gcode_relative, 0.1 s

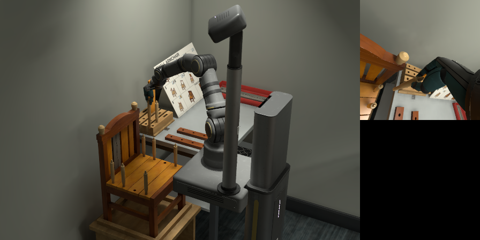R 553 -240 533, 1 0 -100, 89 -45 1, 5, tips 13 26 104, 13 51 105, 5 38 53. Base. Camera -818 1865 1782, 44 -77 -47, -87 -50 0

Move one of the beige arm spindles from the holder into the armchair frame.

G91 G1 X-8.3 Y23.0 Z-3.1 A0.0 B0.0 C2.3 S0.0
